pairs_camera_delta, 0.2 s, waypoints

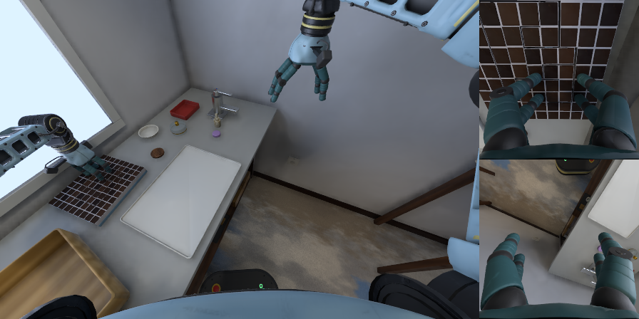R 156 -181 443, 0 63 78, -100 4 -3, 112, tips 19 -66 131, 19 66 131, -19 66 131, -19 -66 131. L -550 47 629, 0 63 77, -94 -25 21, 51, tips 19 34 131, 19 -34 131, -19 -33 131, -19 33 131. Base. Camera 1367, 0 -63 -78

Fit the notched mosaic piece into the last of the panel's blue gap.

R: rotation rx=+0.1 ry=+0.0 rz=+0.0 | L: position x=+0 y=-9 z=-11 grip=+1 thumb thumb_x=+0 thumb_y=+1 thumb_z=+0 index index_x=+0 index_y=+0 index_z=+0 middle middle_x=+0 middle_y=+0 middle_z=+0 ring ring_x=+0 ring_y=+0 ring_z=+0 | base forward=+0 left=+0 turn_left=+0.0
